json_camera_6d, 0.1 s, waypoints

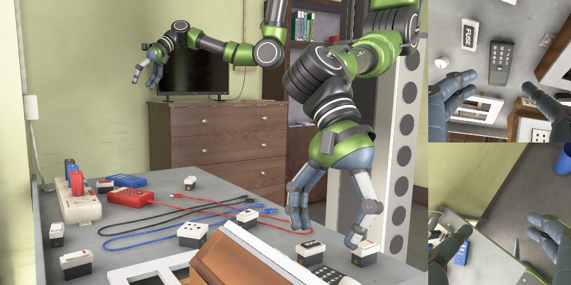R -263 -224 1247, -50 84 20, 39 2 92, 75, tips 0 -47 146, 12 46 146, -12 45 146. L 157 121 474, -20 98 -1, 63 12 -77, 62, tips 0 40 145, 12 -39 146, -12 -40 146. Base. Camera 1003, 0 -99 -16
{"right": {"position": [-0.263, -0.224, 1.247], "rotation": [-0.775, -0.536, 0.335, 0.388, 0.016, 0.922], "gripper": 0.075, "thumb": [0.000, -0.047, 0.146], "index": [0.012, 0.046, 0.146], "middle": [-0.012, 0.045, 0.146]}, "left": {"position": [0.157, 0.121, 0.474], "rotation": [0.754, 0.161, 0.637, 0.627, 0.116, -0.771], "gripper": 0.062, "thumb": [0.000, 0.040, 0.145], "index": [0.012, -0.039, 0.146], "middle": [-0.012, -0.040, 0.146]}, "base": [0.000, 0.000, 0.000]}

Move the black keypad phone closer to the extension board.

{"right": {"position": [-0.263, -0.224, 1.247], "rotation": [-0.775, -0.536, 0.335, 0.388, 0.015, 0.922], "gripper": 0.076, "thumb": [0.000, -0.047, 0.145], "index": [0.012, 0.046, 0.146], "middle": [-0.012, 0.046, 0.146]}, "left": {"position": [0.155, 0.129, 0.474], "rotation": [0.749, 0.163, 0.643, 0.631, 0.122, -0.766], "gripper": 0.067, "thumb": [0.000, 0.043, 0.145], "index": [0.012, -0.041, 0.146], "middle": [-0.012, -0.042, 0.146]}, "base": [0.000, 0.000, 0.000]}
